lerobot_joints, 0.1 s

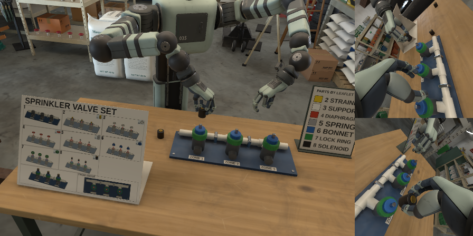R joints 82 43 107 109 67 10 -80, 489 -85 198, -1 -1 -100, 62 78 -1, 24, tips 13 20 105, 20 56 105, 5 57 105, -8 35 52. L joints 121 31 35 87 10 -42 -98, 533 139 198, 0 -1 -100, -7 100 -1, 42, tips 12 -12 104, 20 -66 105, 5 -67 105, -8 -34 56. Torso joints 801. Base. Camera 1171 -449 707, -76 30 -58, 33 94 4
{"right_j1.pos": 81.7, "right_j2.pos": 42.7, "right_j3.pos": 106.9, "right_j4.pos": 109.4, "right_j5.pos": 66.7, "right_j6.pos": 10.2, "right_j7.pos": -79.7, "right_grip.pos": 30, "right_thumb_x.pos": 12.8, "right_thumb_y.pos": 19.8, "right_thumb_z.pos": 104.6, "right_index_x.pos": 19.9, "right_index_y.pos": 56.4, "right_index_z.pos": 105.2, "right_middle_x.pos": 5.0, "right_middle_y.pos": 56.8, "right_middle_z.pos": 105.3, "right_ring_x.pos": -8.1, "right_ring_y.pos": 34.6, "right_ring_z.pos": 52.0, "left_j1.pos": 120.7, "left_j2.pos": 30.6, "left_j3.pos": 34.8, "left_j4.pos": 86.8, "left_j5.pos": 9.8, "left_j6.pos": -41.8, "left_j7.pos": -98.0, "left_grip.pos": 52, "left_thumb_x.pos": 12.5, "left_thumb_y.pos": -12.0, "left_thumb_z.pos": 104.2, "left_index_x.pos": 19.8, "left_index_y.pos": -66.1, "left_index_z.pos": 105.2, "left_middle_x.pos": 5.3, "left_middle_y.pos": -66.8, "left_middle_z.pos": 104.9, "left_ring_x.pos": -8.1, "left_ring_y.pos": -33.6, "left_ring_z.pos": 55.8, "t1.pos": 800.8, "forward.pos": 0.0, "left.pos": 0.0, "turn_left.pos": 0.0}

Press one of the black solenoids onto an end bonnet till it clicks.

{"right_j1.pos": 81.7, "right_j2.pos": 42.7, "right_j3.pos": 106.9, "right_j4.pos": 109.4, "right_j5.pos": 66.7, "right_j6.pos": 10.2, "right_j7.pos": -79.7, "right_grip.pos": 11, "right_thumb_x.pos": 13.3, "right_thumb_y.pos": 26.3, "right_thumb_z.pos": 103.6, "right_index_x.pos": 19.5, "right_index_y.pos": 54.2, "right_index_z.pos": 104.4, "right_middle_x.pos": 5.0, "right_middle_y.pos": 53.7, "right_middle_z.pos": 104.7, "right_ring_x.pos": -8.1, "right_ring_y.pos": 34.6, "right_ring_z.pos": 52.7, "left_j1.pos": 120.7, "left_j2.pos": 30.6, "left_j3.pos": 34.8, "left_j4.pos": 86.9, "left_j5.pos": 9.8, "left_j6.pos": -41.8, "left_j7.pos": -98.0, "left_grip.pos": 52, "left_thumb_x.pos": 12.7, "left_thumb_y.pos": -11.8, "left_thumb_z.pos": 104.2, "left_index_x.pos": 19.8, "left_index_y.pos": -66.7, "left_index_z.pos": 105.2, "left_middle_x.pos": 5.3, "left_middle_y.pos": -67.0, "left_middle_z.pos": 104.7, "left_ring_x.pos": -8.6, "left_ring_y.pos": -33.7, "left_ring_z.pos": 55.6, "t1.pos": 800.8, "forward.pos": 0.0, "left.pos": 0.0, "turn_left.pos": 0.0}
